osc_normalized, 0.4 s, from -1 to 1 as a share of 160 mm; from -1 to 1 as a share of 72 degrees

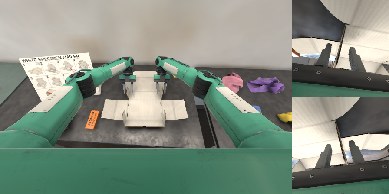R 628 -111 848, -65 0 -76, 0 -100 1, 40. L 628 129 845, -64 1 -77, -1 -100 0, 40. Base. Head 0 55. Camera 129 0 1498, 57 0 -82, 0 -100 0

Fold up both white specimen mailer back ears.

[-0.010, -0.002, -0.004, 0.000, 0.000, 0.000, 1.00, -0.011, -0.006, -0.004, 0.000, 0.000, 0.000, 1.00, 0.000, 0.000, 0.000, 0.000, 0.000]
